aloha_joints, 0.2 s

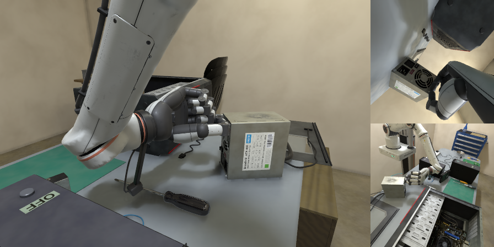R joints -79 63 77 -122 120 12, 420 464 147, 51 -86 -2, 86 51 2, 0, tips 24 54 155, 26 75 157, 9 62 96, -14 58 86, -31 57 77. Torso joints 491. Camera -50 318 314, 82 46 -33, 49 -87 -1
[-1.386, 1.098, 1.352, -2.124, 2.095, 0.207, 0.00, 0.024, 0.054, 0.155, 0.026, 0.075, 0.157, 0.009, 0.062, 0.096, -0.014, 0.058, 0.086, -0.031, 0.057, 0.077, 0.491]

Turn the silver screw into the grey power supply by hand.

[-1.388, 1.108, 1.344, -2.128, 2.101, 0.180, 0.00, 0.024, 0.053, 0.155, 0.026, 0.076, 0.157, 0.009, 0.062, 0.098, -0.013, 0.057, 0.087, -0.031, 0.056, 0.078, 0.491]
